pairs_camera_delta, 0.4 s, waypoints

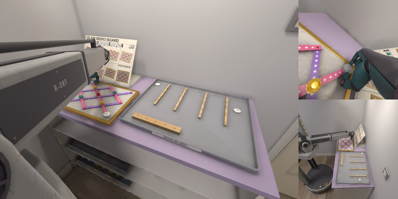R -371 -111 902, 1 81 59, -91 -23 33, 8, tips 18 28 104, 17 69 105, 7 32 73, -8 29 66, -17 31 59. Base. Camera 458, -1 -81 -58

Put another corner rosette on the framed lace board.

position x=+0 y=+1 z=+1 grip=+1 thumb thumb_x=+0 thumb_y=-1 thumb_z=+0 index index_x=+0 index_y=+1 index_z=+0 middle middle_x=+0 middle_y=+0 middle_z=+0 little little_x=+0 little_y=+0 little_z=+1 | base forward=+0 left=+0 turn_left=+0.0
